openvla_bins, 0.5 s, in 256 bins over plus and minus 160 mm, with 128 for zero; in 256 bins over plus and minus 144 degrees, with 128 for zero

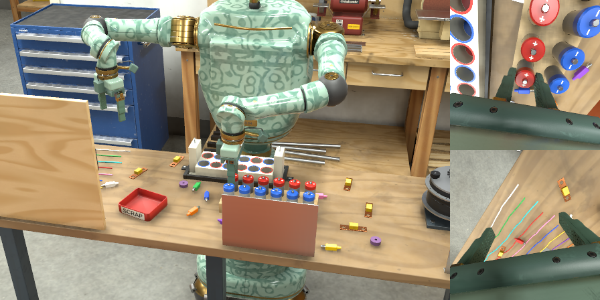R -362 -124 1757, 1 87 49, 63 37 -68, 110. L 23 77 1594, 1 87 49, -22 48 -85, 31. Base. Camera 917, -1 -87 -49

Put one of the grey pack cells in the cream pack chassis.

128 128 128 128 128 128 255 123 74 110 128 128 128 1 128 128 128
